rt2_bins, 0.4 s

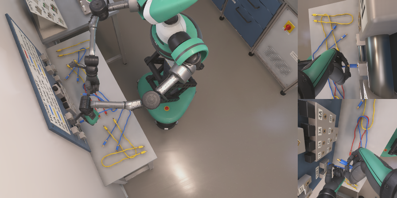R 592 69 1000, 48 80 -37, 0 -42 -91, 0, tips 18 37 106, 19 52 107, 7 45 63, -10 43 56, -22 42 51. L 670 150 927, 41 -48 -78, 33 -71 62, 0, tips 16 -38 107, 19 -53 108, 7 -46 62, -10 -43 56, -22 -42 50. Base. Camera 499 671 2209, -15 -33 -93, -88 48 -2

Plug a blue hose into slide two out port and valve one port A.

0 128 128 128 129 129 128 255 128 128 128 128 128 128 128 128 128 128 128 128 128 128 128 136 128 130 128 128 128 254 128 128 128 128 128 128 128 128 128 128 128 128 128 128 128 128 128 128
